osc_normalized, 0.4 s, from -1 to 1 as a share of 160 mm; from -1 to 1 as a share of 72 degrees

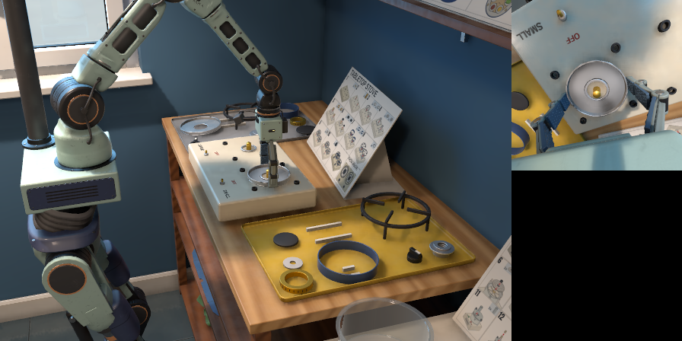R 520 33 908, 0 0 -100, 14 99 0, 120. Base. Camera 47 -1409 1667, 26 86 -44, 96 -29 -1

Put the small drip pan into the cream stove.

[0.000, 0.000, -0.005, 0.000, 0.000, 0.000, -0.94, 0.000, 0.000, 0.000]
